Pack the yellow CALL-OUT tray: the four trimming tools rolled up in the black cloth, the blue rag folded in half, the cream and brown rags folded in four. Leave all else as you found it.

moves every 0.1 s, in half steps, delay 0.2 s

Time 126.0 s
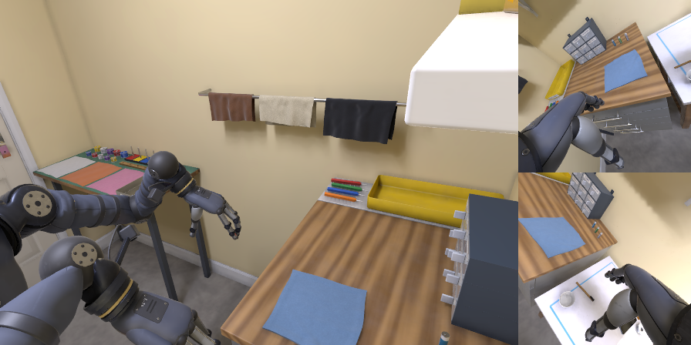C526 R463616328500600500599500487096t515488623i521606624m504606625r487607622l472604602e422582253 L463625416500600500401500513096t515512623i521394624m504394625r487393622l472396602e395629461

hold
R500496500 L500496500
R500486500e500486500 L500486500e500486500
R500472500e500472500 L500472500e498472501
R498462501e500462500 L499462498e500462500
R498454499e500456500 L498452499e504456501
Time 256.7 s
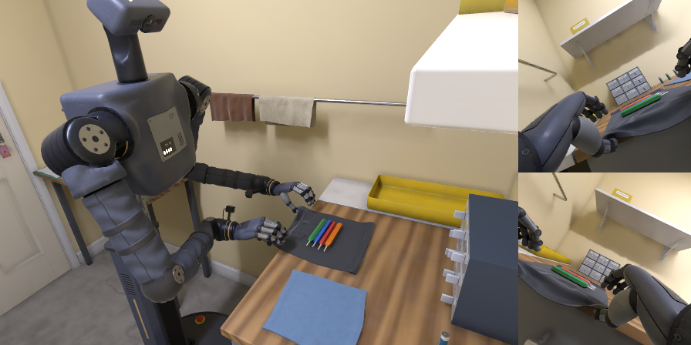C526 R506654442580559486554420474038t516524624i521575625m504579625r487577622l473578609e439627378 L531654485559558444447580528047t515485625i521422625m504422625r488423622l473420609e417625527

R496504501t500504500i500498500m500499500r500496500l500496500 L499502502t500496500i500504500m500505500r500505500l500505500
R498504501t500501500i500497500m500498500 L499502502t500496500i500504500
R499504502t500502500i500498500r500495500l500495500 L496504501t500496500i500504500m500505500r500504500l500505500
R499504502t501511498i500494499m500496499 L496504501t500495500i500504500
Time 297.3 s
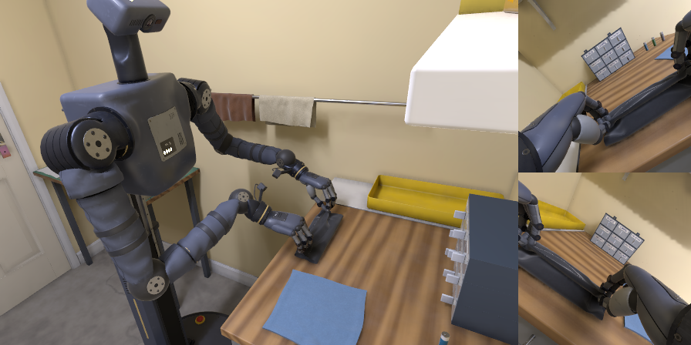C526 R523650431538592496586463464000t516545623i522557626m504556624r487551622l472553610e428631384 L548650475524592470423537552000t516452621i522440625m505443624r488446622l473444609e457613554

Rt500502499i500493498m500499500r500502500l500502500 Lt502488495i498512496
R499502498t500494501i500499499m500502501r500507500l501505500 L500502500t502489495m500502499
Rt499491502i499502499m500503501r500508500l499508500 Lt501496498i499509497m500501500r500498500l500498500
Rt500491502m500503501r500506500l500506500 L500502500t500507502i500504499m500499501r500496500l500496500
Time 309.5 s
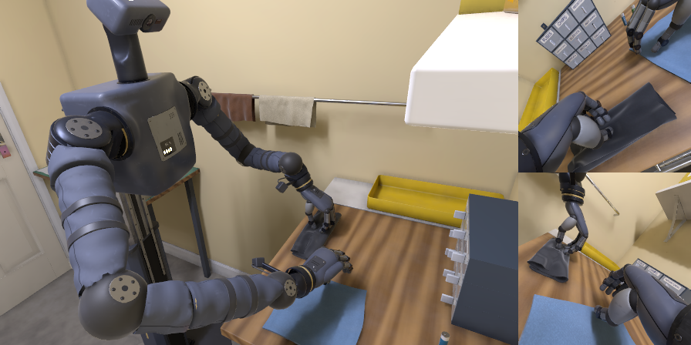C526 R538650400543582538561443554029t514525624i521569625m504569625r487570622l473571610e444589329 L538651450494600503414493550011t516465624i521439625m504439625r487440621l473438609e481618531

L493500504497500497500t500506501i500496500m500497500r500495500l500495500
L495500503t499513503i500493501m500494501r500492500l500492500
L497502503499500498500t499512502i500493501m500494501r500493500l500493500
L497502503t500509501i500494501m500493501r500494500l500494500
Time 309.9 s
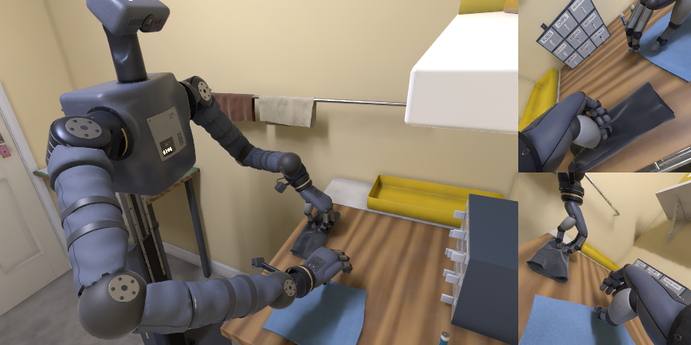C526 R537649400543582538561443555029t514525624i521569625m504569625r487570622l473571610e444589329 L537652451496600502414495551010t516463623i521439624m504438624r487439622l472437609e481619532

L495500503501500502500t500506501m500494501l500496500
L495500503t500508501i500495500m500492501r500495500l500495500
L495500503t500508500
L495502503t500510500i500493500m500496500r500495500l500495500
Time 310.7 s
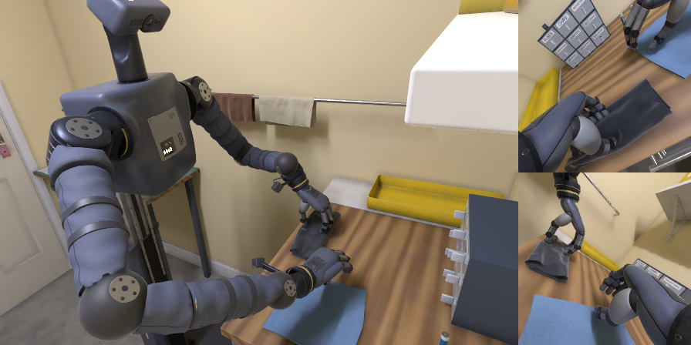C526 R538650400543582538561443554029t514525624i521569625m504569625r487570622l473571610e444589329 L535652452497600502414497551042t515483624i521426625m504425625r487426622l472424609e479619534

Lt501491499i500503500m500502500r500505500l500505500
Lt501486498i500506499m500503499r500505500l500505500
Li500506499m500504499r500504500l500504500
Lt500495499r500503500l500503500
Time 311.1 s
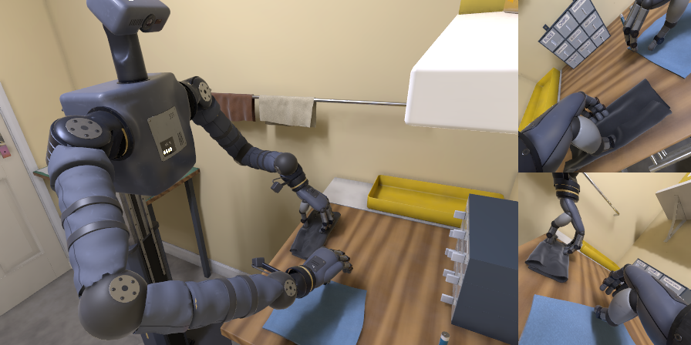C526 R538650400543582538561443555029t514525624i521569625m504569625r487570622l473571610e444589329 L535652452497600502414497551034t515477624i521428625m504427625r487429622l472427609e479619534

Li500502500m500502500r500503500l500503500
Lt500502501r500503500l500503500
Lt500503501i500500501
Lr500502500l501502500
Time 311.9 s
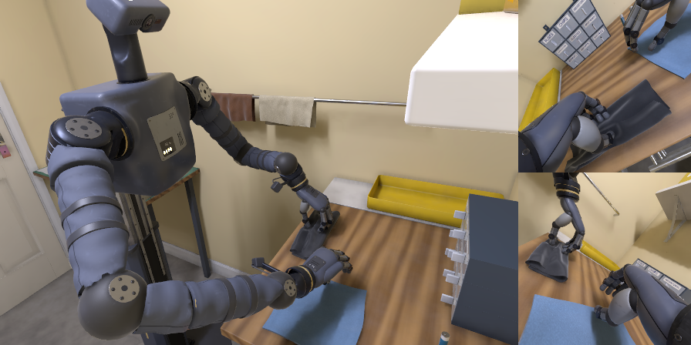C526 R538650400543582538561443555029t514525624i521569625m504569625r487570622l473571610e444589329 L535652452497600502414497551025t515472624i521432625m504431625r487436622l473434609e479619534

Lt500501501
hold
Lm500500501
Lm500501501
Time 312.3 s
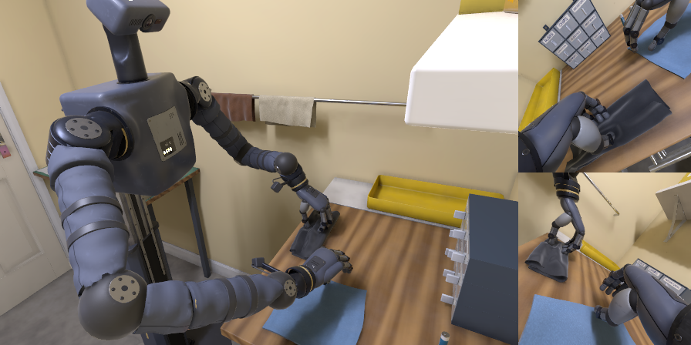C526 R538650400543582538561443555029t514525624i521569625m504569625r487570622l473571610e444589329 L535652452497600502414497551027t515474624i521432625m504431625r487437622l473435609e479619534

Lr500501500l500501500
Lt500499500
Li500501500
Lr500501500l500501500
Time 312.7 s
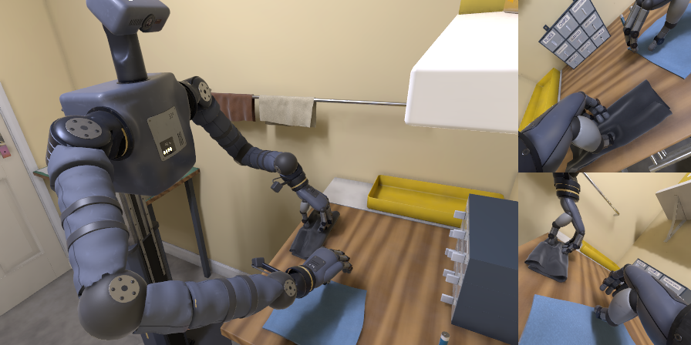C526 R538650400543582538561443555029t514525624i521569625m504569625r487570622l473571610e444589329 L535651452497600502414497551027t515474624i521432625m504432625r487437622l473435609e479619534

L500502500m500501500
L498502501501500502500m499500500r500499500l500499500
L498502501501500504500m500499500r500497500l500497500
L496502501501500504500t500505500i500495500m500495500r500490500l500490500
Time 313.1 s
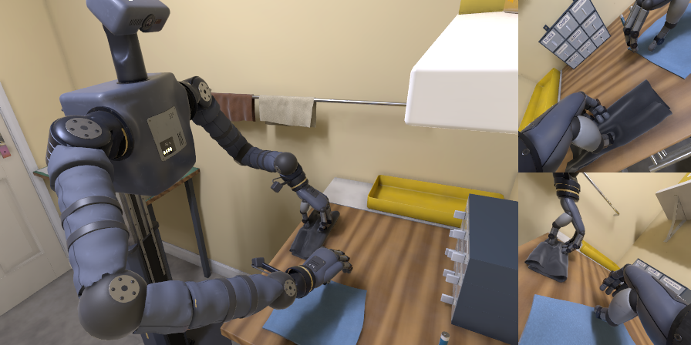C526 R538650400543582538561443555029t514525624i521569625m504569625r487570622l473571610e444589329 L535651452497600502414497551026t515474624i521433625m504433625r487438622l472436609e479619534

L497502503t500502500i500497500m500497500r500493500l500494500
L495502503t500507500i500492500m500492501r500491500l500491500
L495502503499500498500t500501500i500496500m500496501r500497500l500498500
L495504503498500494500t500506500i500493500m500491501r500494500l500493500
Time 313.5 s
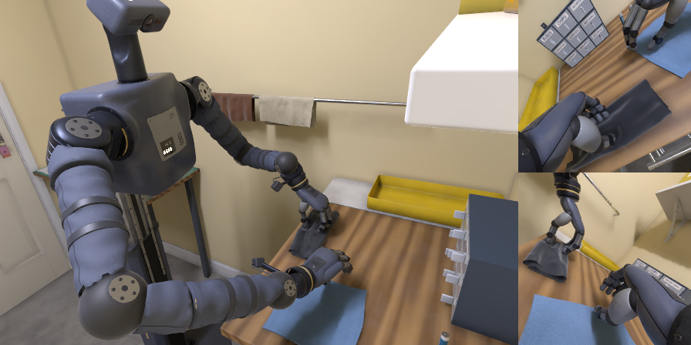C526 R538650400543582538561443554029t514525624i521569625m504569625r487570622l473571610e444589329 L534651452495600502414495551032t515477624i521430625m504430625r487430622l472428610e479618534

L493504504496500493500t500501500i500499500m500496500r500499500l500499500
L495504505494500491500t500506500i500496500m500492500r500495500l500494500
L495504505493500489500t500501500i500501500m500501500r500499500l500499500
L495504503493498487500t500505500i500496500m500499500r500495500l500495499
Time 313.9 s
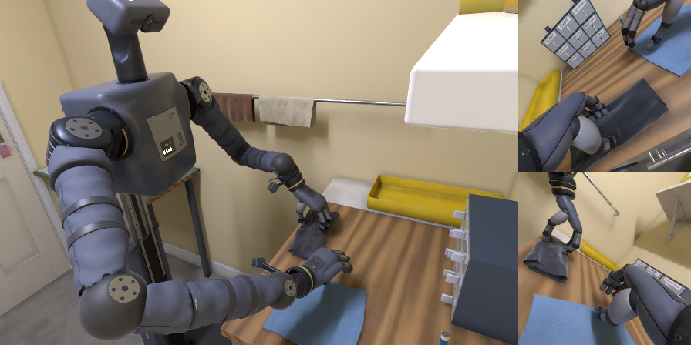C526 R538650400543582538561443554029t514525624i521569625m504569625r487570622l473571610e444589329 L533652453500600500414500551043t515481624i521424625m504422625r487425622l472423610e477619536

L495504503493498487500t500501500i500499500m500502500r500499500l500499499
L495504503493500487500t500504500i500495500m500498500r500496500l500496500e478498520
L497506503492500486500t500501500i500499500m500501500r500499500l501500500
L497506503492500486500t500504500i500497500m500497500r500496500l500497500
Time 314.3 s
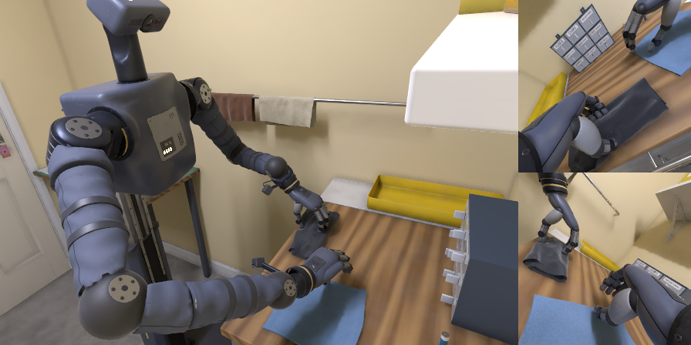C526 R538650400543582538561443555029t514525624i521569625m504569625r487570622l473571610e444589329 L532653454509599495414510550049t515485625i521421625m504421626r487421622l472419609e471619539

L495506503493500487500t500501500i500501500m500499500r500499500l500499500
L495504503496500491500t500505500i500496500m500495500r500496500l500497500
L496502501t500501500i500499500m500499500r500500499l500499500
L496502501500500500500t500505500i500495500m500495500r500495500l500495500
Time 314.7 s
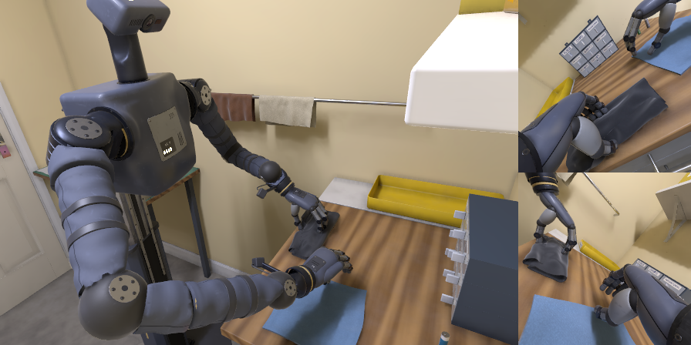C526 R538650400543582538561443555029t514525624i521569625m504569625r487570622l473571610e444589329 L532654454519598489416522549054t515487625i521419625m504418625r487418622l472416609e466619543

L496502501501500504500t500501500i500499500m500500499r500499500l500499500
L497498503t500508500i500495500m500495500r500494500l500496499
L497490503t500505500i499500500m500501500r500501500l500498500
L496482501t500508500i500494500m500494500r500494500l500495499
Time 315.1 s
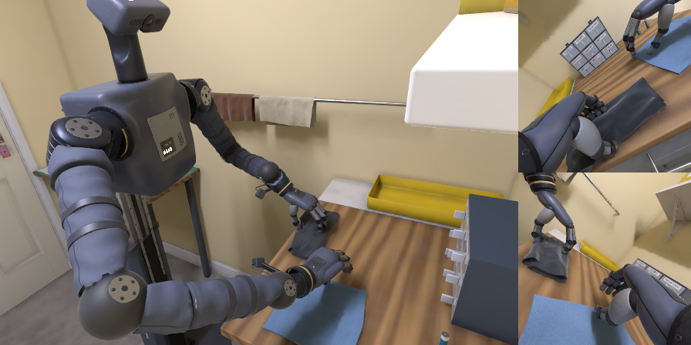C526 R538650400543582538561443555029t514525624i521569625m504569625r487570622l473571610e444589329 L531654454518598489415521549059t515490625i521415625m504415625r487414622l472413609e464619543

L498478501t500501500i500498500m500498500r500498500l500499500
L502472499t500504500i500494500m500493500r500494500l500496499
L505466497i500496500m500496500
L505474497
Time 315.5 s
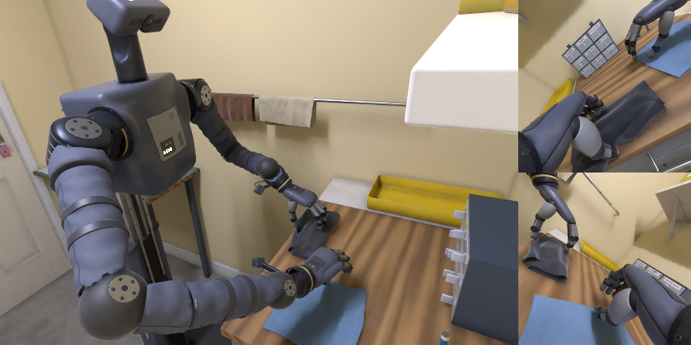C526 R538650400543582538561443555029t514525624i521569625m504569625r487570622l473571610e444589329 L530650455518598489415521549071t515497625i521411625m504411625r487410622l472408608e465618544

L504488499l500498499
hold
hold
hold
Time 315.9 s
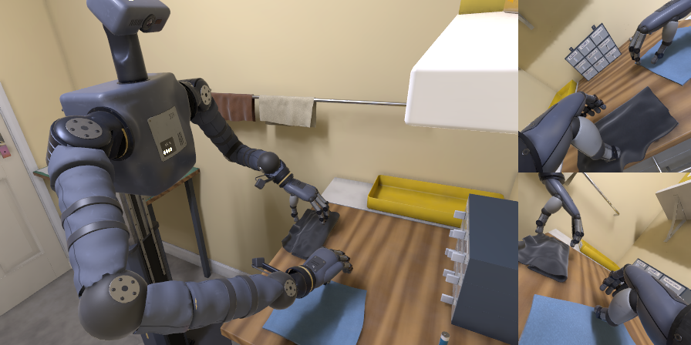C526 R538650400543582538561443554029t514525624i521569625m504569625r487570622l473571610e444589329 L531646454518598489415521549077t515499625i521407625m504407625r487407622l473408608e468618543

hold
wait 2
L486500510506500509500t501502500i500498500m500498500r500498500l500496498
L473500522511500518500t501503500i500497500m500497500r500496500l499494498
L467500525511500520500t500503500m500497500
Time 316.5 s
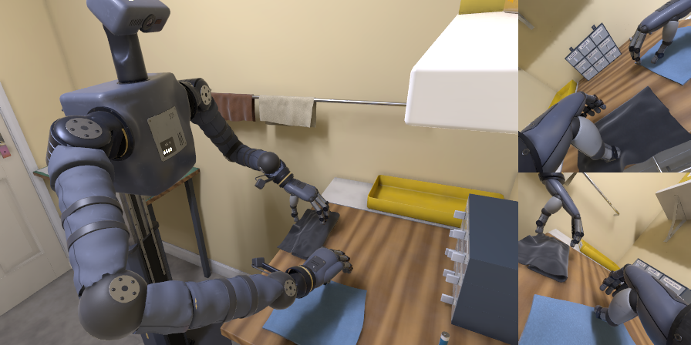C526 R538650400543582538561443555029t514525624i521569625m504569625r487570622l473571610e444589329 L531646454518598489415521549077t514499625i521407625m504407625r487407622l473408608e468618543

L467500523511500520500
L466506521512500522500l500498499
L470510518512500522500
L482512511508502514500
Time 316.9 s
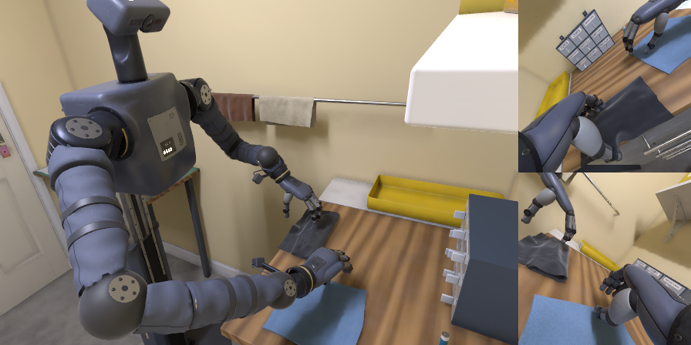C526 R538650400543582538561443555029t514525624i521569625m504569625r487570622l473571610e444589329 L524646459504600497414505550084t515503625i521404625m504404625r487403622l472404607e469616546

L493514504
L498514501
L500512500
L507506496
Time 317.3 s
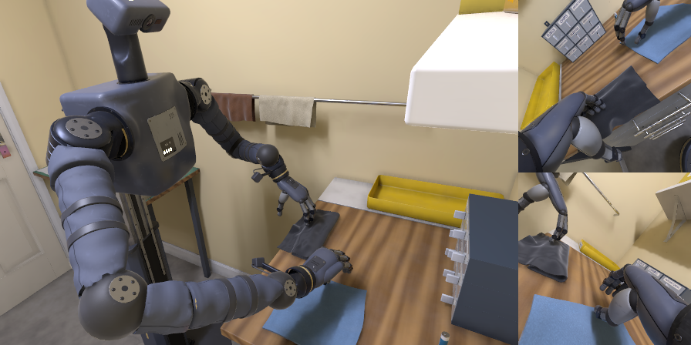C526 R538650400543582538561443554029t514525624i521569625m504569625r487570622l473571610e444589329 L520649462494600503414493551084t515503625i521404625m504404625r487403622l473405607e470615546

L514502490
L517500487
L518500489
L518500489
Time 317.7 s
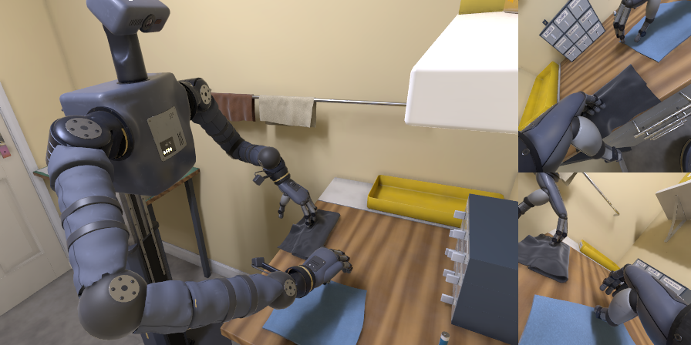C526 R538649400543582538561443555029t514525624i521569625m504569625r487570622l473571610e444589329 L521650461494600503414493551084t515503625i521404625m504404625r487403622l473405607e471616545

L516500490
L518500489
L518500491e518498489
L518500491
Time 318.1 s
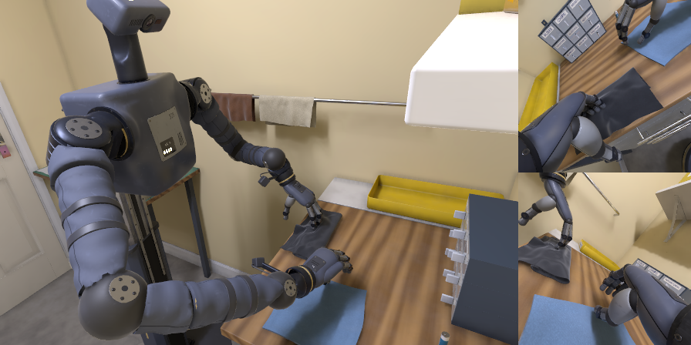C526 R538650400543582538561443555029t514525624i521569625m504569625r487570622l473571610e444589329 L525650459494600503414493551084t515503625i521404625m504404625r487403622l473405607e473617542

L518500491
L518500489
L518500489
L516500490
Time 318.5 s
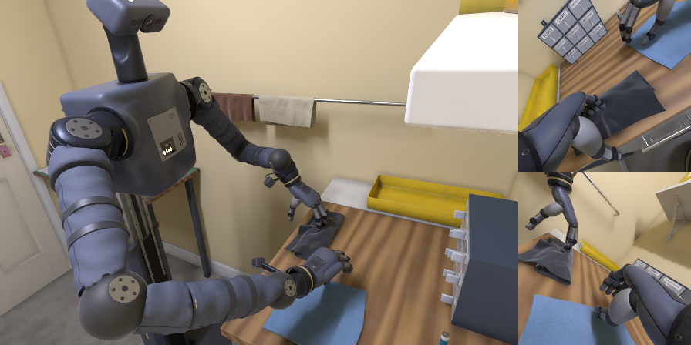C526 R538650400543582538561443555029t514525624i521569625m504569625r487570622l473571610e444589329 L529651457494600503414493551084t515503625i521404625m504404625r487403622l473405607e477617539

L516500490
L518500489
L518498489
L513486493
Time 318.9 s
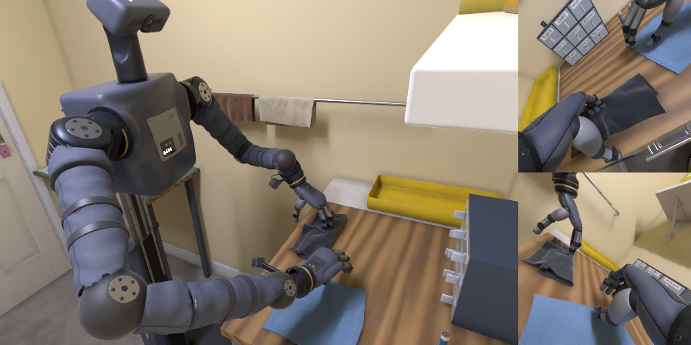C526 R538650400543582538561443555029t514525624i521569625m504569625r487570622l473571610e444589329 L533650454494600503414493551084t515503625i521404625m504404625r487403622l473405607e479617536

L505472497
L504466499
L504468499
L502480499
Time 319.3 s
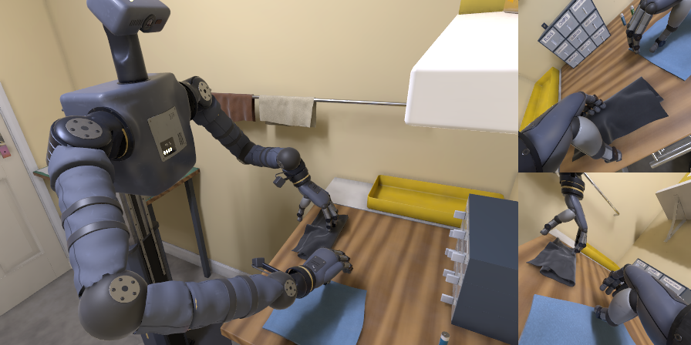C526 R538650400543582538561443554029t514525624i521569625m504569625r487570622l473571610e444589329 L535648453494600503414493551084t515503625i521404625m504404625r487403622l473405607e482617533

hold
hold
hold
R508480506500508508500t501497500i500502500m500502500r500502500l500503500 L495500503
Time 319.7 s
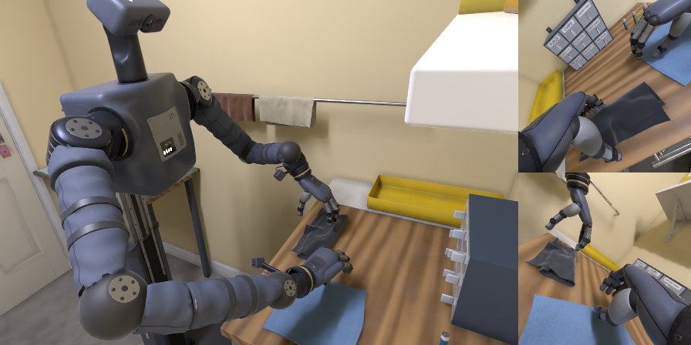C526 R538650400543582538561443554029t514525624i521569625m504569625r487570622l473571610e444589329 L536643453494600503414493551084t515503625i521404625m504404625r487403622l473405607e484616533

R515464511501516518500t501496500i500504500m500504500r500504500l500504500 L492500508502498501500
R515468511502518522500t500496500i500504500m500504500r500504500l500504500 L492500510
R513480511502518522500t500497500i500503500m500503500r500503500l500503500 L492502510
R513490509499520521500t500496500i500503500m500503500r500503500l500503500 L490502509
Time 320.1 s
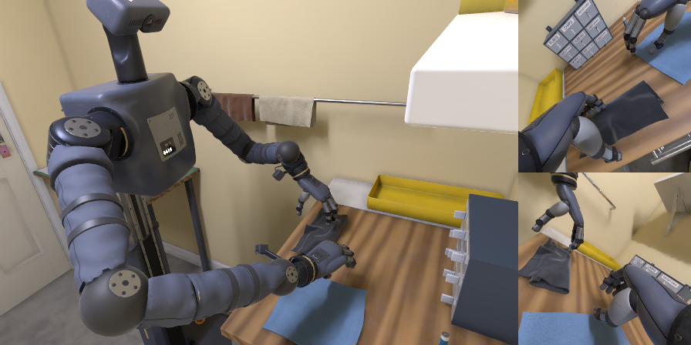C526 R540645401538585535570448549035t515522625i521572625m504572625r487572622l472574610e446586329 L535643454493600504414492550084t515503625i521404625m504404625r487403622l473405607e483616533

R511492510499520521500i500503500m500503500r500503500l500503500 L490500509500498500500
R508496508501520520500t500496500i500504500m500504500r500504500l500504500 L490500509501498502500
R508496508501522518500t500497500 L490500509
R508500506499522519500t500496500i500504500m500504500r500504500l500504500 L492500508
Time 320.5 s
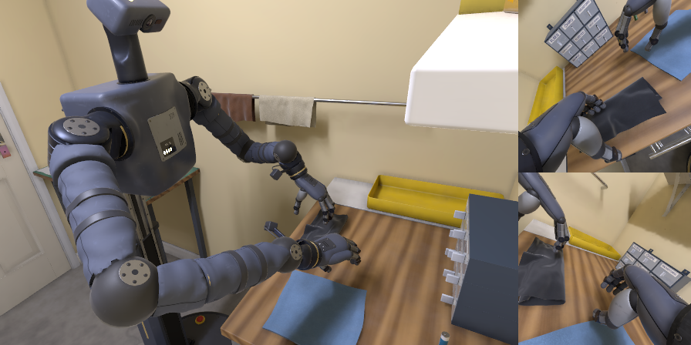C526 R542643403528591531584461538043t515518624i521576625m504576625r487576622l472578610e450583330 L533643456493600504413492549084t515503625i521404625m504404625r487403622l473405607e482616535

R506502507498522517500 L492500510
R506500507500522516500t500496500i500504500m500504500r500504500l500504500 L490502511501498502500
R503502505500524516500 L490502509
R503502505498524515500t500496500i500504500m500504500r500504500l500504500 L490500509
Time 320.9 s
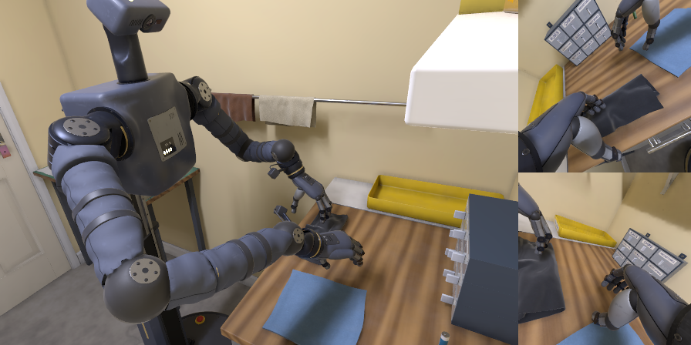C526 R543643404520594526594473522051t515514624i521580625m504580626r487581622l472583610e453585332 L531643458492600504413491549084t515503625i521404625m504404625r487403622l473405607e481616537

R501504504498524515500e517504516 L490500509
R501504504498524515500t500495500i500504500m500504500r500504500l500503499 L490500509501498502500
R501504502497524513500 L492500510
R499504502497524511500t500495500i500504500m500504500r500504500l501503499 L492500510
